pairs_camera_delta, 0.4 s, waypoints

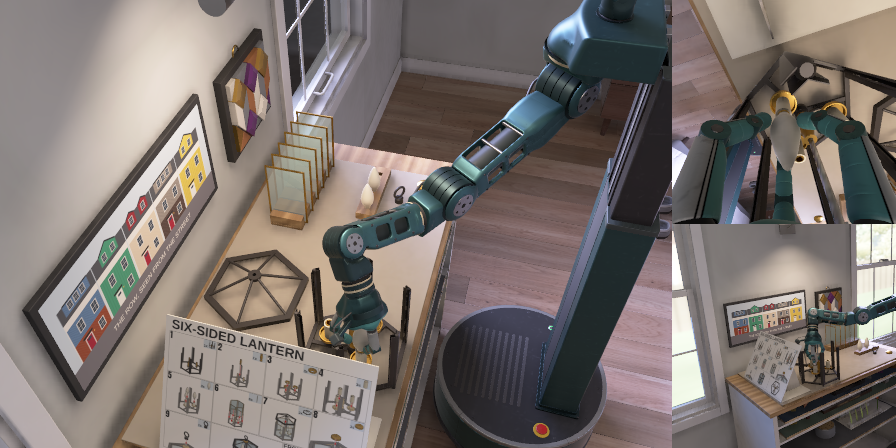R 52 236 1368, 2 66 75, -45 -66 60, 34, tips 0 -25 153, 22 13 152, -22 13 152. Base. Camera 2116, -3 -70 -71

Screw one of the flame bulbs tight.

position x=-1 y=+0 z=+0 rotation rx=+0.4 ry=+0.6 rz=+0.6 grip=-4 thumb thumb_x=+0 thumb_y=+6 thumb_z=-1 index index_x=+1 index_y=+0 index_z=+0 middle middle_x=+3 middle_y=-2 middle_z=+0 | base forward=+0 left=+0 turn_left=+0.0
